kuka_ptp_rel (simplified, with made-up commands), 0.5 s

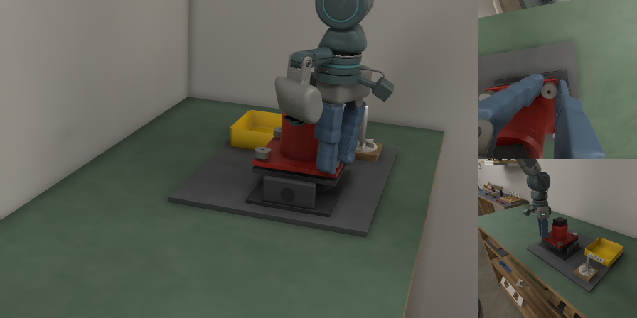R joints -18 35 113 0 32 26, 510 154 89, 1 0 -100, 15 99 1, 25. Torso joints 256. Camera 40 1086 488, 53 -77 -36, -82 -58 4

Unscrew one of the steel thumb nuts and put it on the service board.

PTP_REL {A1 0.01, A2 -0.34, A3 0.67, A4 0.55, A5 -0.06, A6 -22.99}
GRIP(40.2)
